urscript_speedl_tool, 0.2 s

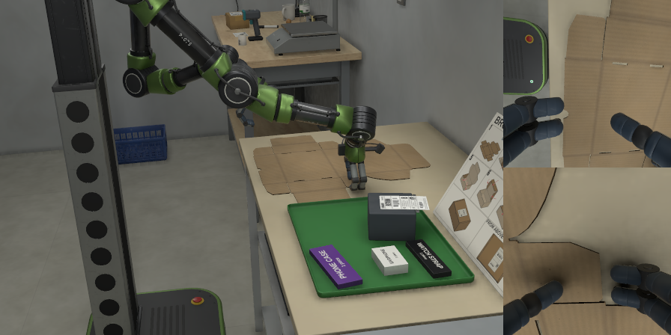R 255 768 1714, -1 100 8, 11 8 -99, 43, tips 0 -31 129, 12 29 130, -12 29 130. L -4 642 1946, 14 99 1, 98 -15 10, 43, tips 0 31 129, 12 -29 130, -12 -29 130. Base. Camera 1589, -2 38 93, 100 5 0

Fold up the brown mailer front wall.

speedl(in_tool([-0.002, -0.038, 0.002, 0.00, 0.00, 0.00]), a=5) # right
rq_move(166) # right
set_thumb([0.000, 0.000, 0.000]) # right
set_index([0.000, 0.000, 0.000]) # right
set_middle([0.000, 0.002, 0.007]) # right
speedl(in_tool([0.000, 0.000, 0.000, 0.00, 0.00, 0.00]), a=5) # left
rq_move(167) # left
set_thumb([0.000, 0.000, 0.000]) # left
set_index([0.000, 0.000, 0.000]) # left
set_middle([0.000, 0.000, 0.000]) # left
set_base([0.000, 0.000, 0.00])
